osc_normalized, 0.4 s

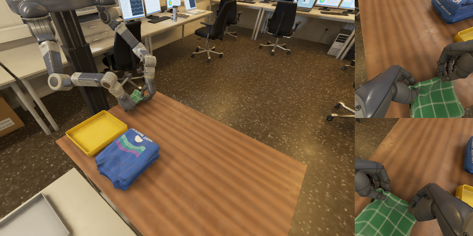R 533 -50 835, -47 39 -79, 86 1 -51, 0, tips 18 41 123, 20 56 125, 4 54 124, -13 50 121, -28 52 109. L 532 46 835, -47 -40 -79, -86 -1 51, 0, tips 17 -40 123, 21 -55 125, 4 -54 125, -13 -49 122, -28 -51 109. Base. Camera 1293 -529 1514, -46 57 -68, 77 64 1

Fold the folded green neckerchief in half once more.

[0.001, -0.005, -0.008, 0.000, 0.000, 0.000, 1.00, 0.000, 0.000, 0.000, 0.000, 0.000, 0.000, 0.000, 0.000, 0.000, 0.000, 0.000, 0.000, 0.000, 0.000, 0.000, 0.005, -0.010, -0.007, 0.000, 0.000, 0.000, 0.99, 0.000, 0.000, 0.000, 0.000, 0.000, 0.000, 0.000, 0.000, 0.000, 0.000, 0.000, 0.000, 0.000, 0.000, 0.000, 0.000, 0.000, 0.000]
